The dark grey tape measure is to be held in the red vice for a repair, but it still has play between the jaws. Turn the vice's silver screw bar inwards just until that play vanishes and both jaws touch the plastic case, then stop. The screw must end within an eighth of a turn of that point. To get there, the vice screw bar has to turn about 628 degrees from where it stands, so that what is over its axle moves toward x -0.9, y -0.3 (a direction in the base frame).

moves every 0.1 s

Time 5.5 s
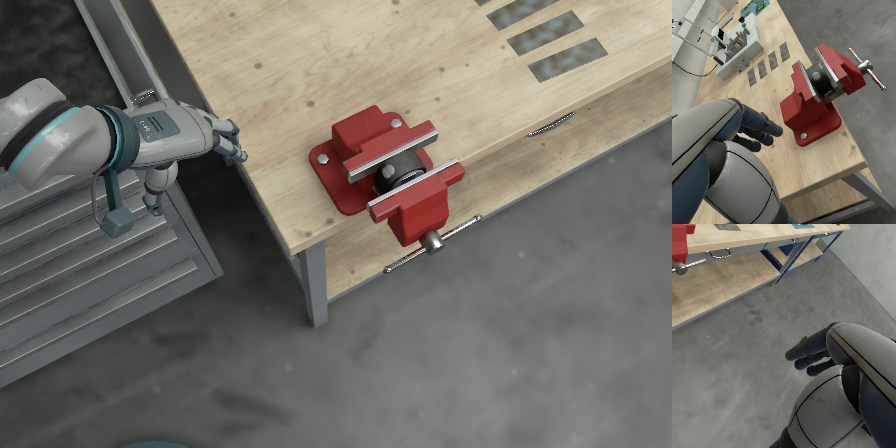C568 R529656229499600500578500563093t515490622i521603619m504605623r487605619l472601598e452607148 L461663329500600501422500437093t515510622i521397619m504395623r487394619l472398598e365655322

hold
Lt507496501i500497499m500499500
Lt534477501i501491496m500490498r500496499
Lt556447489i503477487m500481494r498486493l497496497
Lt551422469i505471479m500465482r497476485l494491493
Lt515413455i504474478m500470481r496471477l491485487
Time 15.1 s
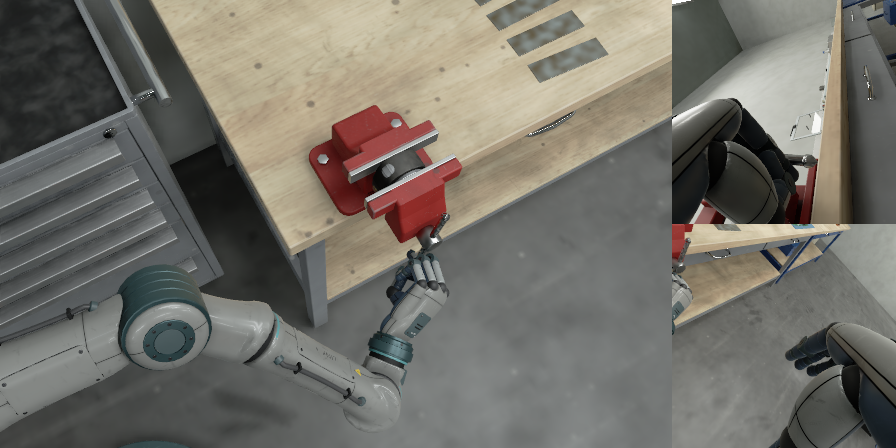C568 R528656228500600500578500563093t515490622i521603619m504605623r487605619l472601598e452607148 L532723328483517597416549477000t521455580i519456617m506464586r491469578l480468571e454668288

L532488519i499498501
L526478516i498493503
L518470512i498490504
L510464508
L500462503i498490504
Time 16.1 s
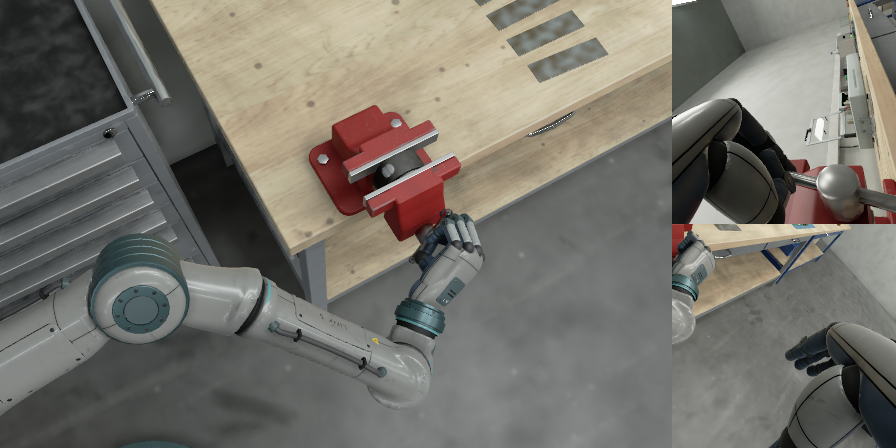C568 R528656229499600500578501563093t515490622i521603619m504605623r487605619l472601598e452607148 L536697331484517597416549478000t522454580i517448620m506464586r491469578l480468571e450652293

L482495490i501505498e494486505
L487499493i501506498
L492501496i501507498
Li501507497
Li501505498
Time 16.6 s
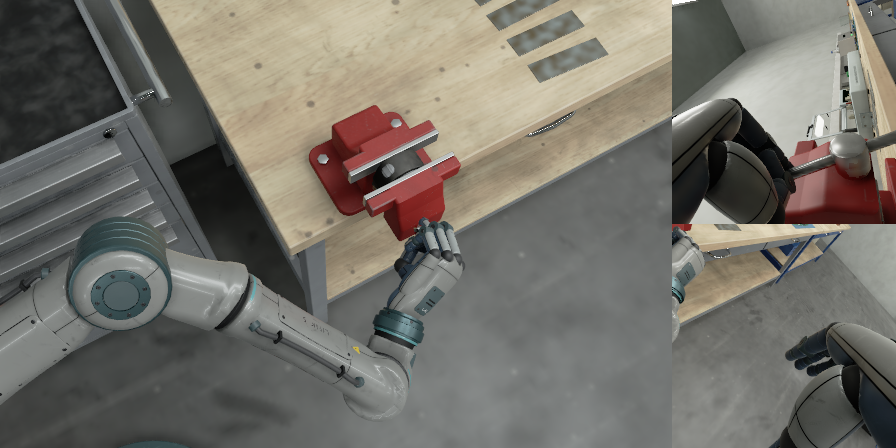C568 R529656229499600500578500563093t515490622i521603619m504605623r487605619l472601598e452607148 L530695328484517597416549477000t522455580i518453618m506464586r491469578l480468571e448647294

L500500499i501506497
Li501504498
L501501499
L506501498i501504498
L512501496
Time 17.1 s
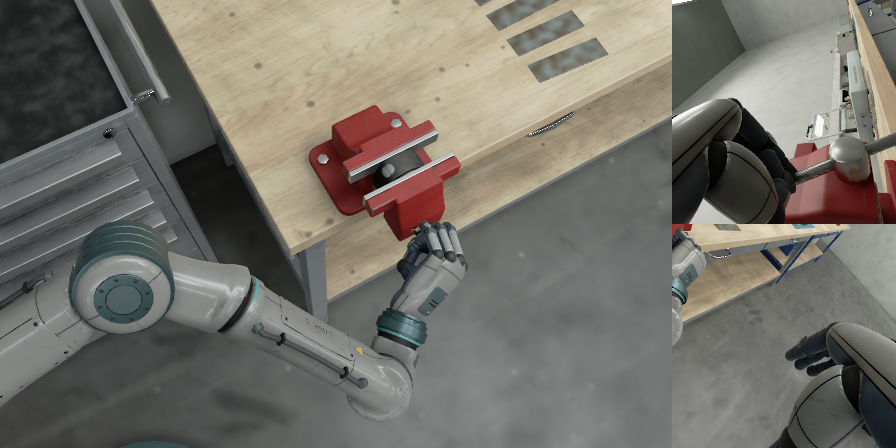C568 R528656229499600500578500563093t515490622i521603619m504605623r487605619l472601598e452607148 L532696328484517597416549477000t521455580i519456616m506464586r491469578l480468571e449648294

L517501488i500504498
L520501478i500502499
L523500467i499495503
L524500460i499493504
L521500462i499493503
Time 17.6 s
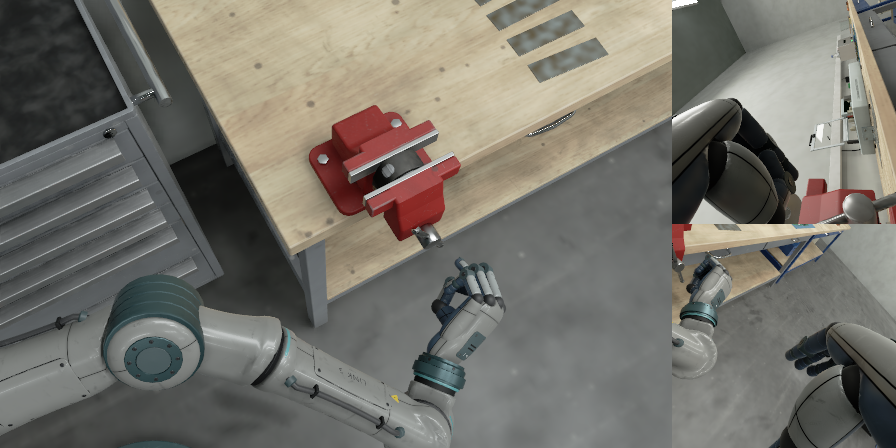C568 R529656229499600500578500563093t515490622i521603619m504605623r487605619l472601598e452607148 L544696312484517597416549477000t521455580i518452619m506464586r491469578l480468571e457654281

L517500468e512516476
L510500483e505510488
L503501496
hold
L499500500
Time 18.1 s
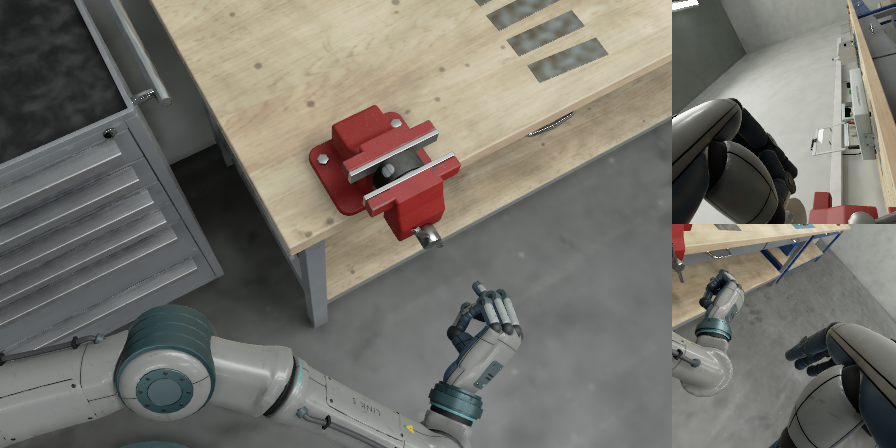C568 R529656229499600500578500563093t515490622i521603619m504605623r487605619l472601598e452606148 L547696306484517597416549477000t521455580i518450619m506464587r491469578l480468571e459658274

hold
hold
hold
hold
hold
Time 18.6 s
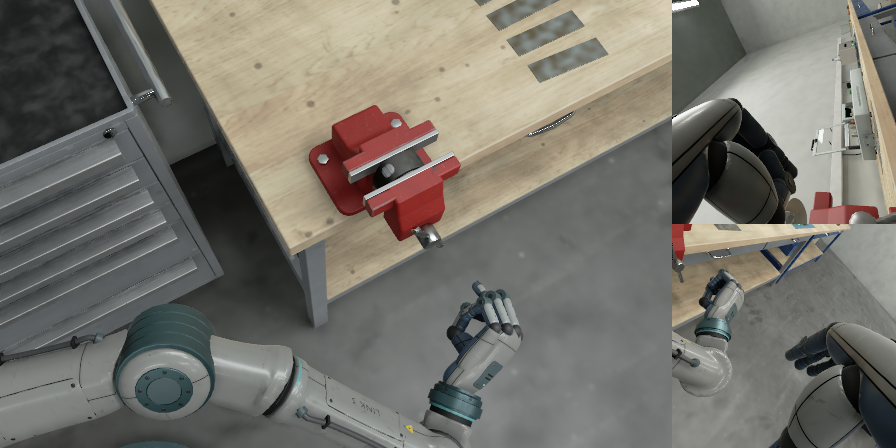C568 R529656229499600500578500563093t515490622i521603619m504605623r487605619l472601598e452606148 L547696306484517597416549477000t521455580i518450619m506464587r491469578l480468571e459658275

hold
hold
hold
hold
hold
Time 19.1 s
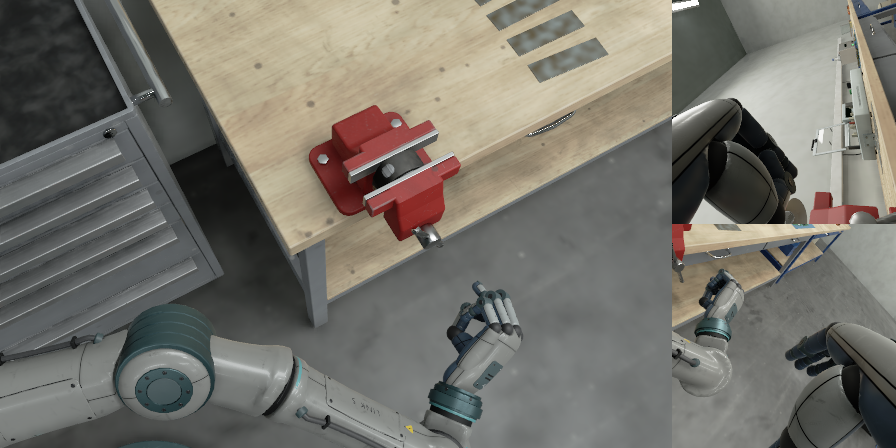C568 R529656229499600500578500563093t515490622i521603619m504605623r487605619l472601598e452606148 L547696305484517597416549477000t521455580i518450619m506464587r491469578l480468571e459658275

done
